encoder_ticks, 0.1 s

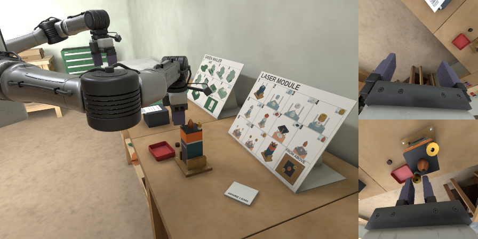R joints 69 84 -71 110 87 -88 -113, 414 -493 179, 0 0 -100, -66 -75 0, 22. L joints 103 6 -85 94 103 -95 89, 441 -80 330, 0 0 -100, 0 -100 0, 94. Torso joints 361. Base. Camera -128 -963 495, 69 60 -40, 63 -77 -6
2829,3006,1235,3297,3038,1045,759,22,3218,2116,1082,3116,3223,963,3062,94,361,0,0,2048

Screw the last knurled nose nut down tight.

2819,3014,1244,3297,3040,1048,489,12,3218,2116,1082,3116,3223,962,3062,94,361,0,0,2048
